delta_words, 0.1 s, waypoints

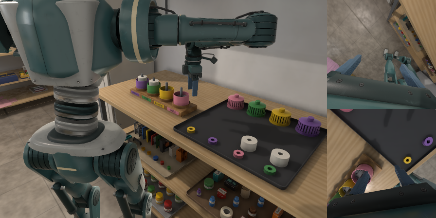R 120 361 895, 1 100 0, 12 0 -99, 72. L -510 245 976, 0 100 0, 99 0 -17, 110. Base. Camera 502, -1 45 89, 100 2 0

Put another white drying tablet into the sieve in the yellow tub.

R right 48 down 7 near 62 tipaway 0 L right 0 tipaway 0 B500500500
